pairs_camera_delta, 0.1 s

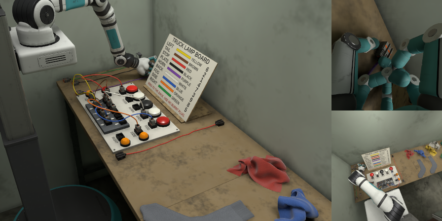R -39 -221 1971, 82 26 50, 45 24 -86, 28, tips 0 -35 147, 25 -10 108, -5 -5 133, -14 20 146, 20 6 93. Base. Camera 894, 1 -84 -54

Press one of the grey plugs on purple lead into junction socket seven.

position x=+1 y=-1 z=-1 grip=-1 middle middle_x=+0 middle_y=+0 middle_z=+1 ring ring_x=+0 ring_y=+0 ring_z=+0 little little_x=-1 little_y=+0 little_z=+1 | base forward=+0 left=+0 turn_left=+0.0
